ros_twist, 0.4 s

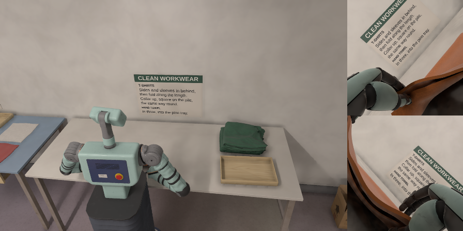R 375 -134 33, 66 11 -75, 74 13 67, 30, tips 13 18 105, 18 60 105, 4 60 105. L 366 83 68, 46 -8 -88, -87 16 -47, 0, tips 12 -47 102, 15 -61 105, 3 -59 105. Base. Camera -1114 -545 1449, 83 12 -55, 11 -99 -6

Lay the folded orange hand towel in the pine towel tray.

right_twist: {linear: {x: -0.012, y: -0.003, z: -0.002}, angular: {x: 0.00, y: 0.02, z: 0.00}}
right_gripper: {position: 0.016}
right_thumb: {thumb_x: -0.002, thumb_y: 0.015, thumb_z: 0.000}
right_index: {index_x: 0.000, index_y: -0.017, index_z: 0.000}
right_middle: {middle_x: 0.000, middle_y: -0.017, middle_z: 0.000}
left_twist: {linear: {x: 0.000, y: 0.000, z: 0.000}, angular: {x: 0.00, y: 0.00, z: 0.00}}
left_gripper: {position: 0.000}
left_thumb: {thumb_x: 0.000, thumb_y: 0.000, thumb_z: 0.000}
left_index: {index_x: 0.000, index_y: 0.000, index_z: 0.000}
left_middle: {middle_x: 0.000, middle_y: 0.000, middle_z: 0.000}
cmd_vel: {linear: {x: 0.000, y: 0.000}, angular: {z: 0.000}}
